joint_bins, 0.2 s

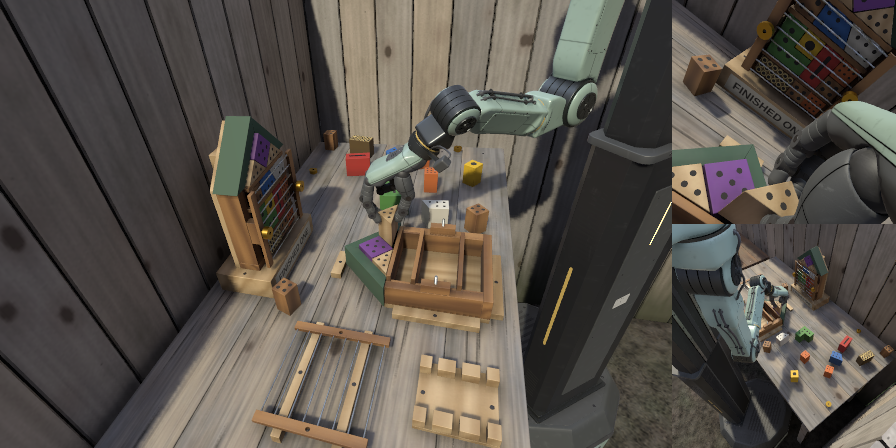R joints -97 -1 109 -27 -82 45, 97 472 138, 0 0 -100, 64 77 0, 24, tips 20 34 148, 31 77 149, 8 77 149, -14 52 67. Torso joints 831. Base. Camera -517 806 637, 76 -26 -59, -39 -92 -10

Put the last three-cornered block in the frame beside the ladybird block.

127 128 126 127 130 130 20 128 128 128 128 128 128 128 128 128 128 128 128 128 128 128 128
